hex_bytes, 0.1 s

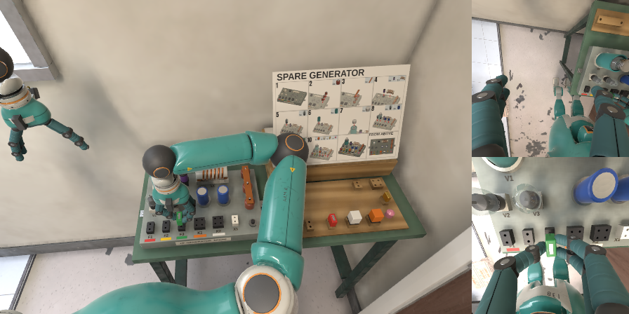R -164 700 398, 2 100 0, 100 -2 9, 9, tips 0 -13 144, 12 14 146, -12 14 146. L -461 511 480, 0 100 0, 99 0 17, 126, tips 0 75 145, 12 -74 147, -12 -74 147. Base. Camera 1621, -1 75 66, 100 1 0

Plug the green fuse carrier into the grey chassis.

7FF7FD81E7F87FF800FFF800800800800800800800800800800800800800800800000800800800800800800800800800800800800
